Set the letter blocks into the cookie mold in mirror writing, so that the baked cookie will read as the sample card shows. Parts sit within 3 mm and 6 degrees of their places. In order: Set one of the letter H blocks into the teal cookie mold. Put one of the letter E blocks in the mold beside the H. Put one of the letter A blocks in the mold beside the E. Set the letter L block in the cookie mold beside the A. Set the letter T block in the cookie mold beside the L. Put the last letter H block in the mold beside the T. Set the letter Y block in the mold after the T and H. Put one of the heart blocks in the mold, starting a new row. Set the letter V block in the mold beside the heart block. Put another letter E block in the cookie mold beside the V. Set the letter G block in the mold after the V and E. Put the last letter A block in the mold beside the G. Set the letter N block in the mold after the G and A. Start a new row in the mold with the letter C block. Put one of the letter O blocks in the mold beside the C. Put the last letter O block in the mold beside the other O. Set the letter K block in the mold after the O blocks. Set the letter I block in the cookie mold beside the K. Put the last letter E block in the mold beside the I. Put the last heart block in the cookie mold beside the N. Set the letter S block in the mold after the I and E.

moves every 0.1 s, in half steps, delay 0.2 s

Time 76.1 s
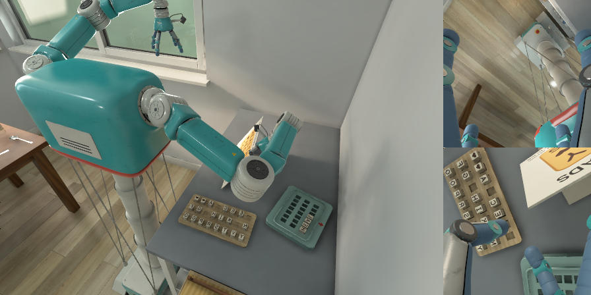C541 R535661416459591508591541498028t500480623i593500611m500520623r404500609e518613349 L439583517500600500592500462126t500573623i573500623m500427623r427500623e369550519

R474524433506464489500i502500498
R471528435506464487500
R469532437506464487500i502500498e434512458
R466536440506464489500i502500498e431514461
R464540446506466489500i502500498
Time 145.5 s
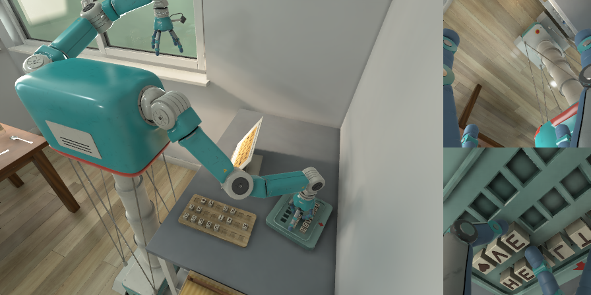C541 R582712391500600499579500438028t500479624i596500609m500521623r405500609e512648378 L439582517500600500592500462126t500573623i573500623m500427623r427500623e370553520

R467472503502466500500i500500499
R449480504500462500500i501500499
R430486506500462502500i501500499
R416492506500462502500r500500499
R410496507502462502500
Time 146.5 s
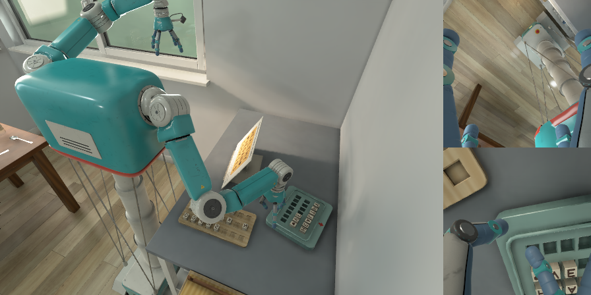C541 R550705394500600500600500495028t500479624i596500608m500521624r403500608e489653358 L439582517500600500592500462126t500573623i573500623m500427623r427500623e370553520

R410498509500464500500
R408498508502464500500
R408498506502462502500
R408498506500462502500
R410498507500462500500
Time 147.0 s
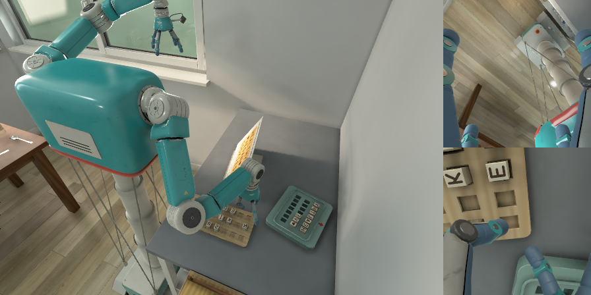C541 R525705396500600500596500529028t500479624i596500608m500521624r404500609e473650348 L439582517500600500592500462126t500573623i573500623m500427623r427500623e370553520

R410498507502462500500
R410496507502462502500
R408496506500464502500
R408502508500462500500
R410512507502462500500
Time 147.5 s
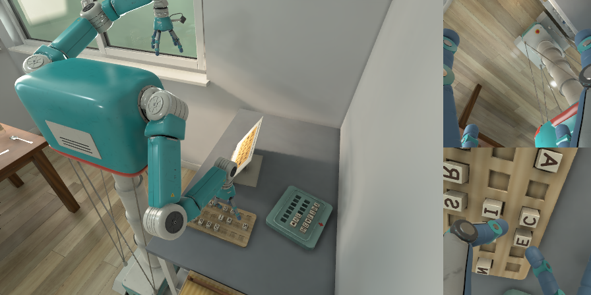C541 R501705398500600500579500561028t500479624i596500608m500521624r404500609e460644340 L439582517500600500592500462126t500573623i573500623m500427623r427500623e370553520

R416520506502462502500
R424522505500462502500
R441522505500462500500e489490494
R461524504500462500500
R478518501500472502500
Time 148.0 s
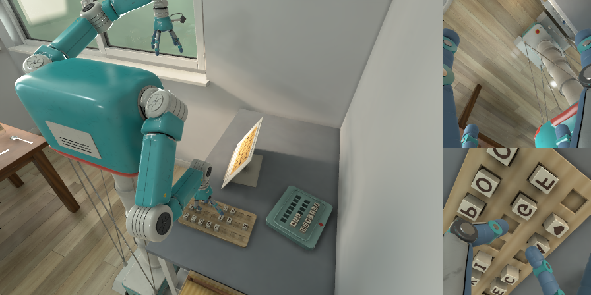C541 R479709400500600500553500585028t500479624i596500608m500521624r404500609e452638335 L439582517500600500592500462126t500573623i573500623m500427623r427500623e370553520

R492508499500486502500
R498500500
hold
hold
R502506502
R502514502
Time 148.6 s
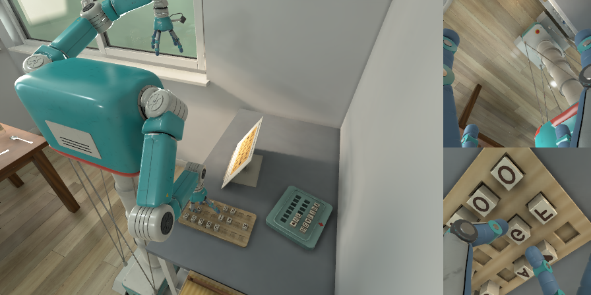C541 R475713401499600499538501592028t500479624i596500608m500521624r404500609e454637335 L439582517500600500592500462126t500573623i573500623m500427623r427500623e370553520

R500518502
R500518500
R500512500
hold
hold
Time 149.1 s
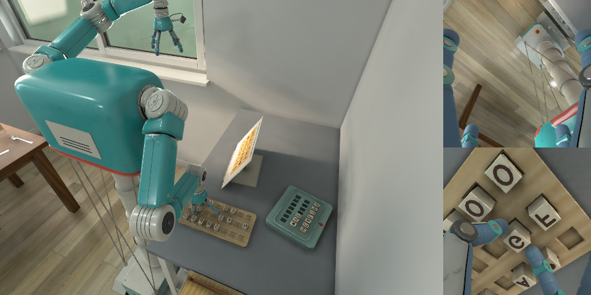C541 R475717401499600499538501592028t500479624i596500608m500521624r404500609e454639336 L439582517500600500592500462126t500573623i573500623m500427623r427500623e370553520

hold
Rt500506500m500494500
hold
Rt500502499m500497499
Rt500502499i498500501m500496499
R500490500i500500501m500497499
R500474500m500497499
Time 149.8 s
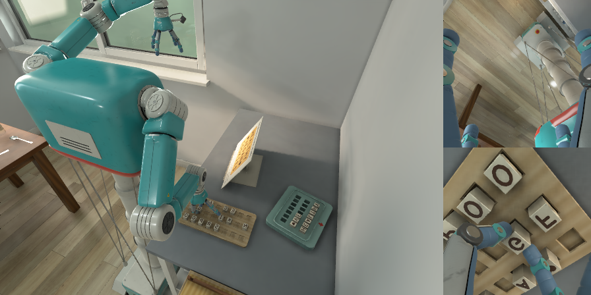C541 R475717401499600499538501592020t500484624i596500608m500517624r404500609e454639336 L439582517500600500592500462126t500573623i573500623m500427623r427500623e370553520

R504458499500508498500i499500501r501500501
R515446496501524496500i498500502
R533450495501536496500
R552466494501538496500i498500502r501500501
R570480492500538498500
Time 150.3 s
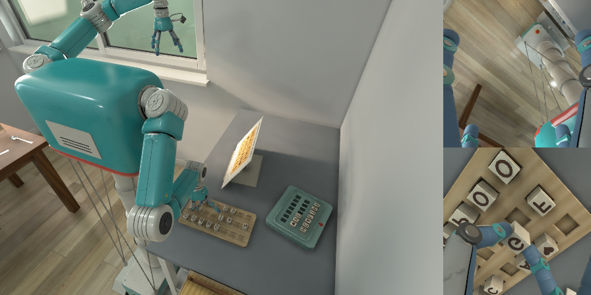C541 R477709401501600500545500589020t500484623i595500610m500516623r405500609e452637335 L439582517500600500592500462126t500573623i573500623m500427623r427500623e370553520

R584484490500538498500
R592488492501538496500
R592492492501538494500
R592496492501538496500
R592500492501538496500
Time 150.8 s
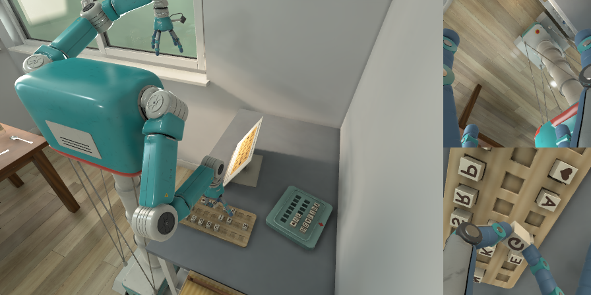C541 R496704399503600500573498568020t500484623i593500612m500516623r406500610e456641338 L439582517500600500592500462126t500573623i573500623m500427623r427500623e370553520

R594500492499538496500
R594498494499538496500
R592498494501536496500
R594498494501536494500
R592498495501538496500
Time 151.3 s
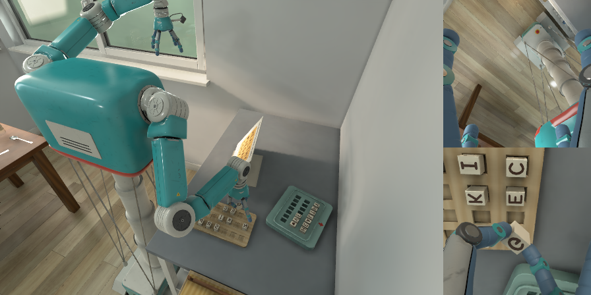C541 R521703397506600499592495538020t500484623i593500612m500516623r406500610e467649345 L439582517500600500592500462126t500573623i573500623m500427623r427500623e370553520

R593498498499538496500
R593500498499538496500
R593498498499538494500
R593498498501538494500
R593498500501538496500
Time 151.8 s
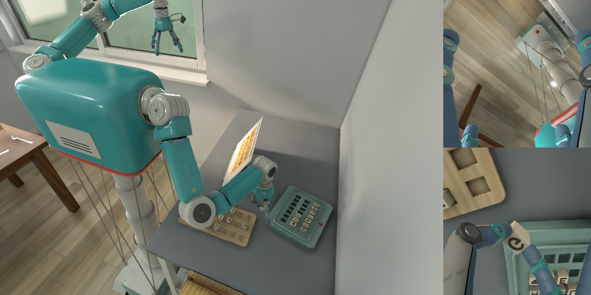C541 R548704396508600496600492500020t500484623i593500612m500516623r406500610e485654358 L439582517500600500592500462126t500573623i573500623m500427623r427500623e370553520

R593498500501538496500
R593498502501536496500
R587498503499536494500
R579500502499538494500
R561508501501538496500
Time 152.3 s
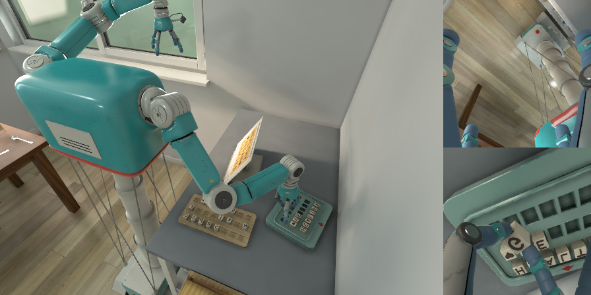C541 R571704396510599494594489469020t500484623i593500612m500516623r406500610e499653369 L439582517500600500592500462126t500573623i573500623m500427623r427500623e370553520

R540516500501538496500
R522522499501528496500
R508528499501514496500
R500524500
hold
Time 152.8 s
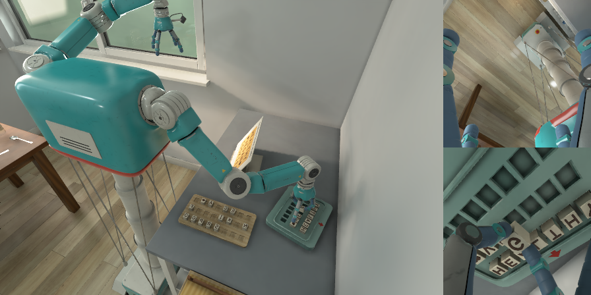C541 R585707396510599491579487440020t500484623i593500612m500516623r406500610e510650381 L439582517500600500592500462126t500573623i573500623m500427623r427500623e370553520

hold
hold
hold
R498506498502500502500
R499512496503500505500
R498508498503500505500
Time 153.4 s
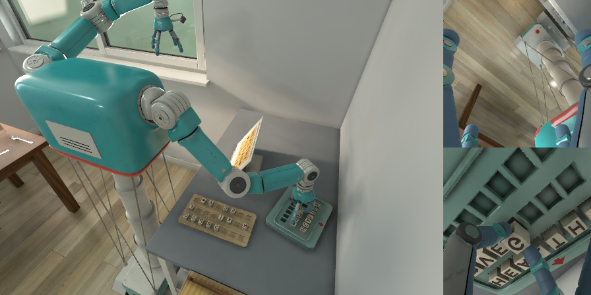C541 R586711397511599491578486439020t500484623i593500612m500516623r406500610e510651382 L439582517500600500592500462126t500573623i573500623m500427623r427500623e370553520

R498504502503500507500
R500504498508500511500
R505506495512500516500
R505504495508500511500
hold
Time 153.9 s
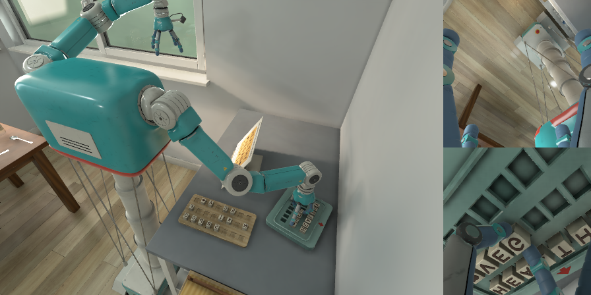C541 R585713397505600496578493438020t500484623i593500612m500517623r406500610e512649383 L439582517500600500592500462126t500573623i573500623m500427623r427500623e370553520

hold
Rm500498499
hold
hold
Rt500501500m500499500
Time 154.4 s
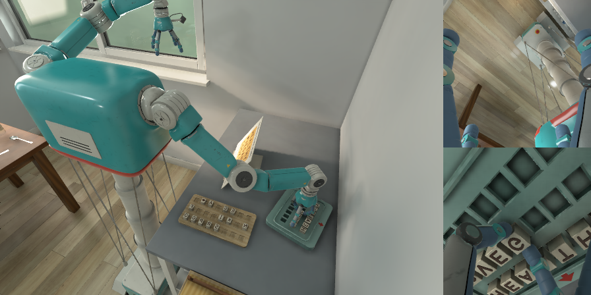C541 R586714396500600499579500438020t500484623i593500612m500517623r406500610e515647385 L439582517500600500592500462126t500573623i573500623m500427623r427500623e370553520

Rt500499500m500499500
Rt500498500m500501500
Rt500497500m500503500
Rt500496500m500504500
Ri501500499
Ri502500498r499500499
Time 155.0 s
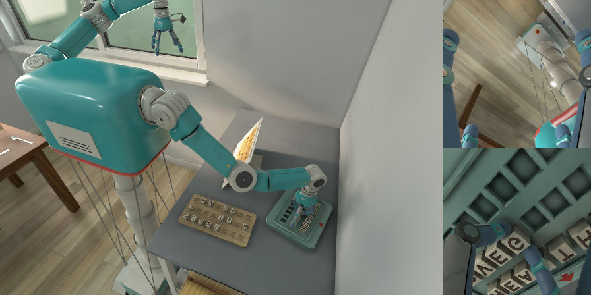C541 R586714396500600499579500438024t500481624i593500612m500518624r406500610e515647385 L439582517500600500592500462126t500573623i573500623m500427623r427500623e370553520

Rm500502500
R500488500i501500499
R500472500m500502500
R494462499502492500500i501500499m500501500
R484464496502478500500r498500498
